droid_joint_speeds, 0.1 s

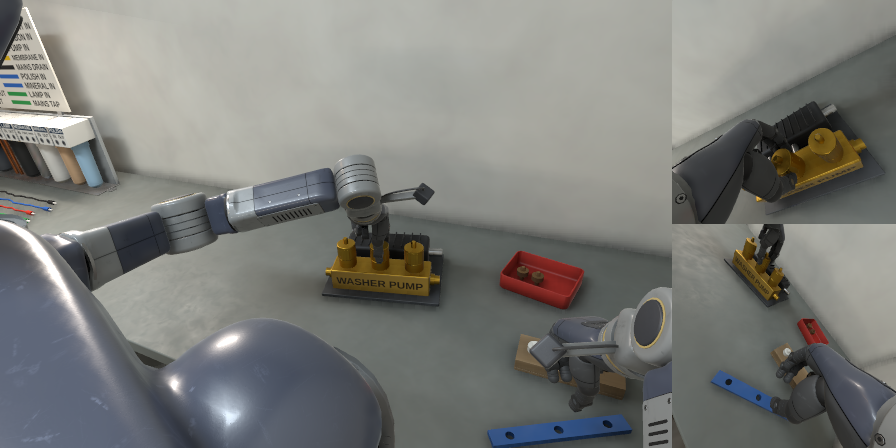R joints 84 61 -70 103 78 -79 -23, 447 -339 96, 0 0 -100, 84 54 0, 28, tips 15 26 125, 24 68 126, 7 69 126, -10 41 66, -22 39 59. L joints 5 76 -73 68 33 -93 79, 617 25 98, 1 -1 -100, -91 -42 0, 29, tips 15 -26 124, 24 -70 125, 6 -71 124, -10 -40 63, -21 -39 57. Torso joints 589. Base. Camera -1 -333 594, 69 51 -51, 54 -84 -11

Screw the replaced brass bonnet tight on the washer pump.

[0.00, 0.00, 0.00, 0.01, 0.00, 0.00, 0.01, 0.71, 0.000, 0.000, 0.000, 0.000, 0.000, 0.000, 0.000, 0.000, 0.000, 0.000, 0.000, 0.000, 0.000, 0.000, 0.000, 0.33, -0.01, -0.12, 0.34, 0.18, 0.46, -0.65, 0.85, 0.003, -0.036, -0.021, -0.004, 0.021, -0.005, -0.007, 0.025, -0.006, 0.000, 0.000, 0.000, 0.000, 0.000, 0.000, -0.001, 0.000, 0.000, 0.00]
